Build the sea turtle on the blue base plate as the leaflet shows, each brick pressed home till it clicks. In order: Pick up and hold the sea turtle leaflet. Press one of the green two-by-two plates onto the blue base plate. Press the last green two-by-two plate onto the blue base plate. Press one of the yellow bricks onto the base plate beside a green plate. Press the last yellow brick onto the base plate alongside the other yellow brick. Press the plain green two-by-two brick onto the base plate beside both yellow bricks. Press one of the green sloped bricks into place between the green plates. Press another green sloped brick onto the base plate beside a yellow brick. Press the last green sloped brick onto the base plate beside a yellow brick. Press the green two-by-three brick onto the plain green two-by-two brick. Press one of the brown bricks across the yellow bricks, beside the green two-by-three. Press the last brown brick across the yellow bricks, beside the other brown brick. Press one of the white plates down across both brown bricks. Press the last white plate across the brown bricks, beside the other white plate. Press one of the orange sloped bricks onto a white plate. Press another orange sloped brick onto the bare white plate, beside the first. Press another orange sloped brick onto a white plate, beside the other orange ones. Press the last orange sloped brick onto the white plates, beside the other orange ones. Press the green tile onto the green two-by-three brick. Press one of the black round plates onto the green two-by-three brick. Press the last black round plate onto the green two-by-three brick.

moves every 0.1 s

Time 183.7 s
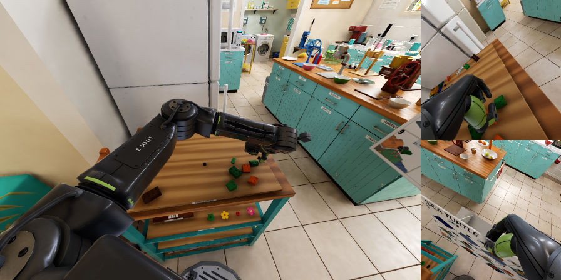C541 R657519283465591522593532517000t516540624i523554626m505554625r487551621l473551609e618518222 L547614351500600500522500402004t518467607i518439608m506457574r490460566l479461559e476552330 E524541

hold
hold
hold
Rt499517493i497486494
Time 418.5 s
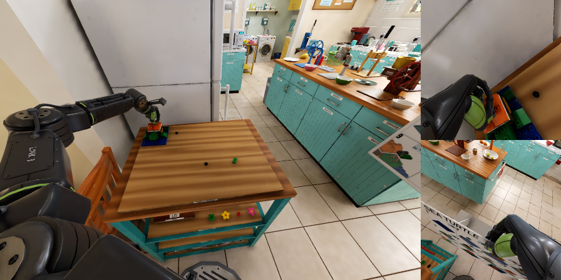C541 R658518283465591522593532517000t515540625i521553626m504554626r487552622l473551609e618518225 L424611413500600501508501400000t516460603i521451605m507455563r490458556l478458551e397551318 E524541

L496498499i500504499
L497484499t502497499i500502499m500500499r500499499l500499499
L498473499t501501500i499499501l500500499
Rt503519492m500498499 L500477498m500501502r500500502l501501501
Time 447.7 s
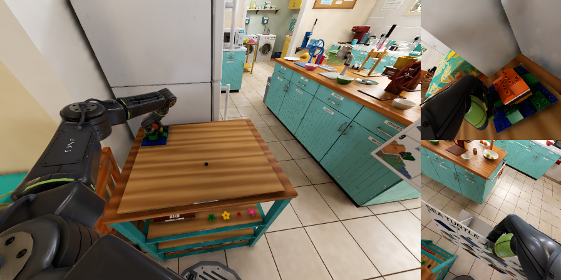C541 R658518283465591522593532517000t514540624i519553625m504553625r487552621l473551609e618518223 L425614393500600500600500510000t518461606i519449606m507456568r490459561l479460555e416552328 E524541

L500504499
L500505499
L500505500
L500506500
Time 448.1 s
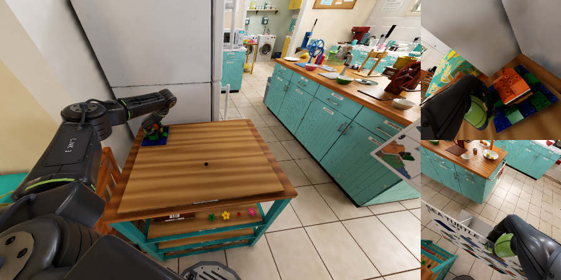C541 R658518283465591522593532517000t514540624i519553625m504553625r487552621l473551609e618518223 L425615393500600500600500510000t518461606i520449606m507456568r490459561l479460555e416553329 E524541

hold
L499507500
Lt500499499
Li500500501
hold
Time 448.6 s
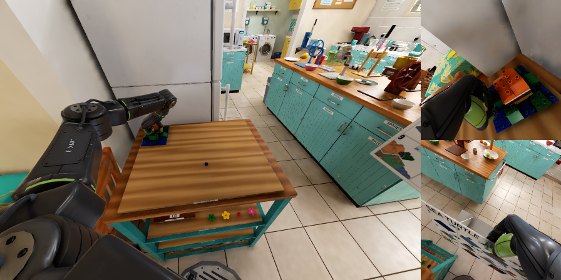C541 R659518283465591522593532517000t514540624i519553625m504553625r487552621l473551609e618518224 L425615394500600500600500510000t518461605i520449605m507456568r490459561l479460555e416553329 E524541

hold
hold
L500499500
L500491500
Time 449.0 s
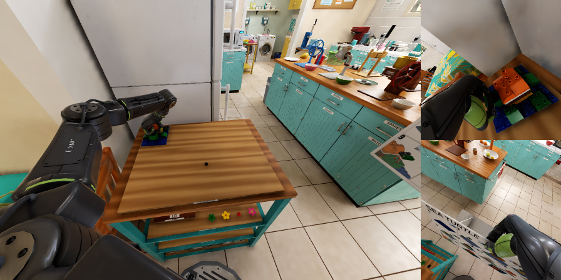C541 R658518283465591522593532517000t514540624i519553625m504553625r487552621l473551609e618518224 L425615394500600500600500510000t518461605i520449606m507456569r490459561l479460555e416553329 E524541

L499480500
L498471499
L499478498t500498500i500501500
hold
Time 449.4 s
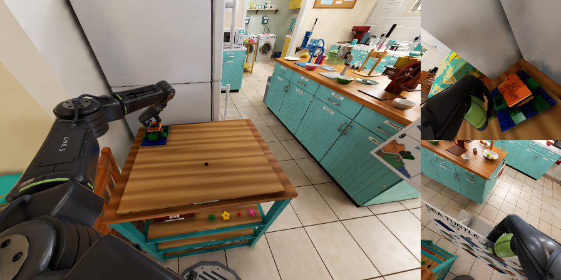C541 R658518283465591522593532517000t514540624i519553625m504553625r487552621l473551609e618518222 L425607393500600500600500510000t518461605i519449607m507456568r490459561l479460555e415549327 E524541

Li500502500
hold
L499499499
hold
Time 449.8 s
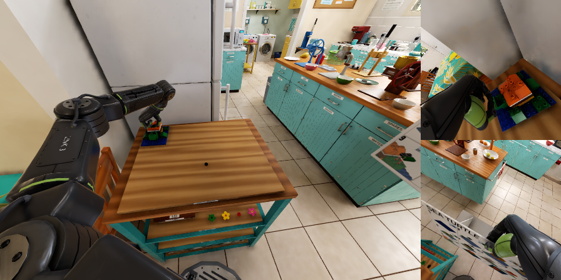C541 R658518283465591522593532517000t514540624i519553625m504553625r487552621l473551609e618518223 L425606393500600499600500510000t517461606i519449607m507457568r490459561l479460555e416549328 E524541

L503499496t500499499i500500499
L510500492501502500500t500502500i500496500m500500502r500500502l500500502
L516501489500507500500t500506500i499491500m500500505r500499503l500501504
L518502488500513500500t500506501i499490501m499500505r499499503
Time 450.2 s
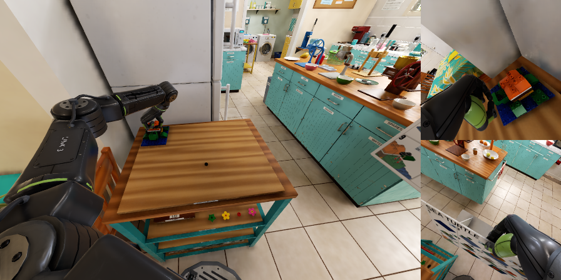C541 R658518283465591522593532517000t514540624i519553625m504553625r487552621l473551609e618518223 L428606391500600500600500507000t517462606i519446607m507457570r490459562l479460556e414549327 E524541

L520502486500517500500m499500502r500500502l500501503e492496496
L523502484500518500500t500502500m500500501
L526502483500518500500m500500501r500501501
L527503482500518500500r500501501
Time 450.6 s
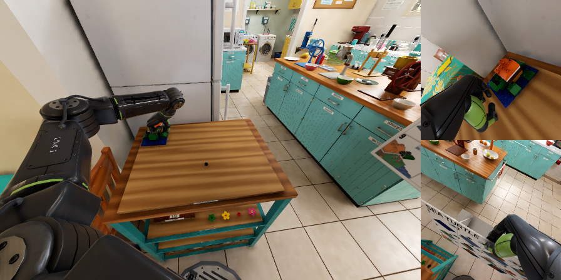C541 R658518283465591522593532517000t514540624i519553625m504553625r487552621l473551609e618518223 L440608384499600500598501479005t517467606i518438608m506457574r490459565l478461560e411548325 E524541

L529503482500518500500
L529503482500518500500
L529503481500518499500
L528502481500518499500e502498501
